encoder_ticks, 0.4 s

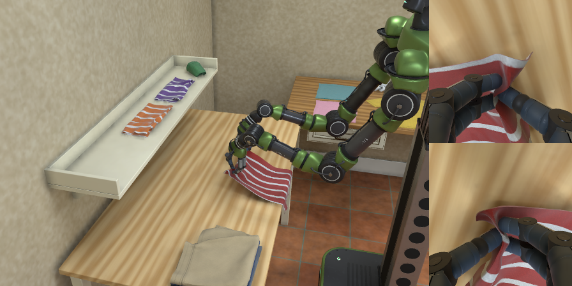R joints -10 24 84 12 -63 159, 689 -95 117, 13 0 -99, -87 -48 -11, 0, tips 0 -5 141, 12 6 144, -12 8 144. L joints -10 24 84 12 -63 159, 690 95 117, 13 0 -99, 87 -48 12, 0, tips 0 5 142, 12 -7 144, -12 -7 144. Torso joints 648. Base. Camera 332 1603 1182, 24 -82 -51, -96 -27 -2
1932,2319,3007,2183,1334,3861,0,0,-5,141,12,6,144,-12,8,144,1934,2319,3006,2189,1337,3856,0,0,5,142,12,-7,144,-12,-7,144,648,0,0,2048

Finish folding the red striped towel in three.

1939,2375,2845,2198,1468,3828,0,0,10,133,12,-6,138,-12,-5,138,1940,2379,2840,2205,1468,3818,0,0,-12,132,12,7,138,-12,7,138,648,0,0,2048
